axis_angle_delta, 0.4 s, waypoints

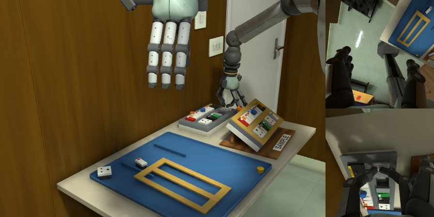R 400 -658 65, 7 -3 -100, -92 39 -8, 3, tips 0 -14 143, 23 94 137, 0 7 142, -23 90 139. L 418 246 456, 0 0 -100, 0 -100 0, 126, tips 0 76 145, 23 -74 147, 0 -74 147, -23 -74 147. Base. Camera 279 813 598, 27 -90 -35, -96 -28 -2

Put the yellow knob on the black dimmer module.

right position: -0.3 2.7 6.1; rotation: 0.06 0.10 0.99 8.6; gripper: 3.5; thumb: 0.0 -1.2 0.2; index: 0.0 0.9 -0.7; middle: 0.0 2.0 0.4; ring: 0.0 1.2 -0.9
left position: -0.1 -0.1 0.1
base: 0.0 0.0 0.0
